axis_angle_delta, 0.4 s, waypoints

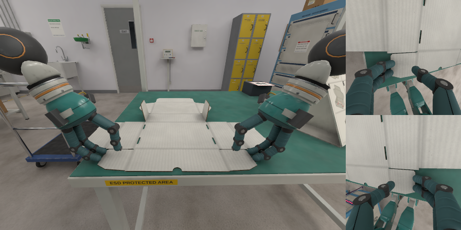R 443 -183 28, 3 42 -91, 1 -91 -42, 37, tips 0 -27 145, 12 28 147, -12 28 147. L 442 160 30, 3 -42 -90, -2 -91 42, 37, tips 0 26 146, 12 -25 147, -12 -29 147. Base. Head 0 26. Camera 199 0 240, 90 0 -43, 0 -100 0

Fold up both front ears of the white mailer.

right position: 0.0 0.4 1.2; rotation: -0.87 -0.08 -0.49 0.2; gripper: 2.3; thumb: 0.0 0.0 0.1; index: 0.0 -0.5 -0.1; middle: 0.0 -0.6 -0.1
left position: 0.0 -0.4 1.2; rotation: 0.67 0.04 0.74 0.4; gripper: 2.2; thumb: 0.0 0.0 0.0; index: 0.0 0.0 0.0; middle: 0.0 1.0 -0.2
base: 0.0 0.0 0.0
